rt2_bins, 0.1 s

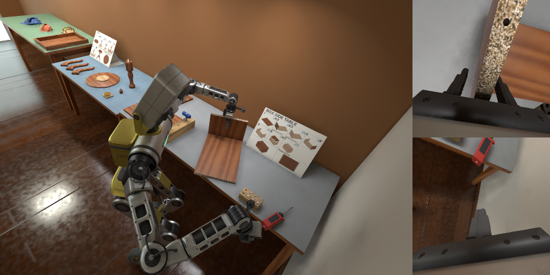R 528 -317 938, 43 13 -90, 90 -17 40, 0. L 426 482 871, 0 0 -100, -14 -99 0, 55. Base. Camera 305 -711 1780, -1 75 -66, 99 10 9

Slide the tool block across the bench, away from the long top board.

0 128 128 128 128 128 128 255 128 128 136 128 128 128 128 128 128 128
